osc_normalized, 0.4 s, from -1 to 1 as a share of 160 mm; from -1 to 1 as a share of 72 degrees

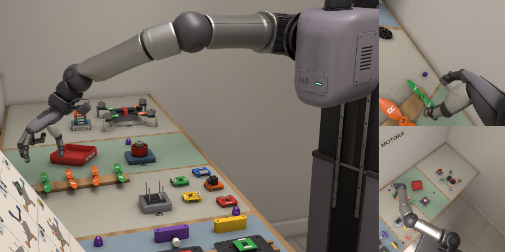R 641 -368 90, 0 0 -100, 97 -26 0, 64, tips 12 1 104, 20 78 105, 5 77 105, -9 34 56. Base. Camera 1031 735 523, -57 -76 -31, -80 60 -1

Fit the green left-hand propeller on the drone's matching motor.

[0.001, 0.001, -0.062, 0.000, 0.000, 0.000, -0.59, 0.000, 0.000, 0.000, 0.000, 0.000, 0.000, 0.000, 0.000, 0.000, 0.000, 0.000, 0.000, 0.000, 0.000, 0.000]
